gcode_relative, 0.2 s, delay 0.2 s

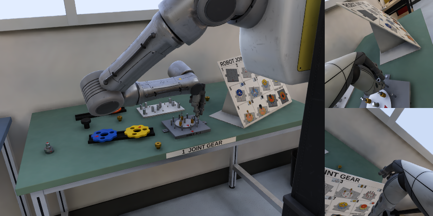R 560 -359 353, 0 0 -100, 100 0 0, 104, tips 9 -10 133, 25 112 135, 7 113 135, -11 113 131. L 481 67 67, 4 -4 -100, -61 79 -6, 4, tips 17 -40 134, 25 -59 135, 7 -62 135, -11 -47 60. Base. Camera -458 552 514, 88 -30 -37, -35 -94 -5

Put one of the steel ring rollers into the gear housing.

T1 G91 G1 X-0.3 Y-0.1 Z0.1
T2 G91 G1 X-0.5 Y0.0 Z-10.0 A0.0 B0.6 C-0.5 S0.0
